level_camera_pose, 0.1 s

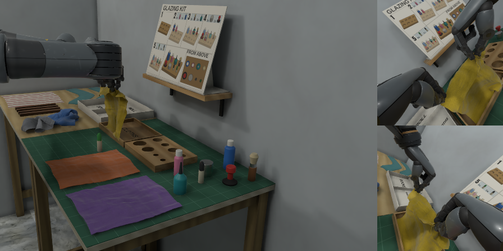R -285 309 1365, 9 96 25, 34 -27 90, 0, tips 15 38 123, 24 52 125, 6 50 124, -14 43 57. L -356 325 1493, 21 97 6, -95 22 -23, 0, tips 16 -45 123, 24 -51 125, 6 -46 123, -14 -43 56. Base. Camera 531, 1 32 95, 100 -5 0
R429577591509596525534473590000t500500500i500500500m500500500r500500500 L411581623521597506405522477000t500500500i500500500m500500500r500500500 B500500500

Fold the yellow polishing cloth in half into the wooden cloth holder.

R431580593511596527535471589000t507536481i498478489m500481488 L413584625523597506406524476000t507463478i498523489m500517489r500501500
